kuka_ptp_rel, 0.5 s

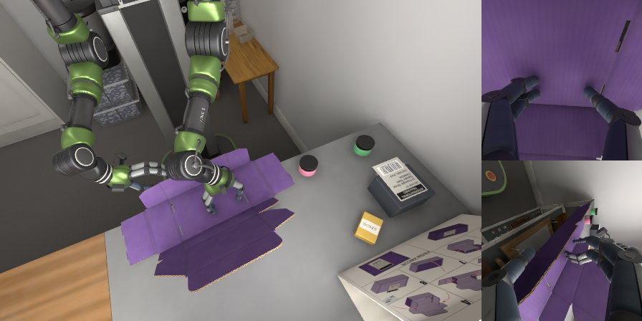R joints 18 -16 95 21 -83 -100, 361 -142 82, 16 86 -48, 9 47 88, 79, tips 0 -51 146, 12 45 147, -12 45 147. L joints -34 18 55 -35 -93 -48, 496 24 20, 13 -2 -99, -2 100 -2, 68, tips 0 43 145, 12 -42 146, -12 -41 147. Torso joints 725. Base. Camera 847 -5 753, -54 15 -83, 39 92 -8

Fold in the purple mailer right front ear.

R: PTP_REL {A1 4.00, A2 1.62, A3 -1.63, A4 -0.34, A5 -1.34, A6 -3.71}
R: GRIP(79.0)
R: SET_thumb({thumb_x 0.0, thumb_y 1.3, thumb_z 0.0})
L: GRIP(52.6)
L: SET_index({index_x 0.0, index_y 1.2, index_z 1.0})
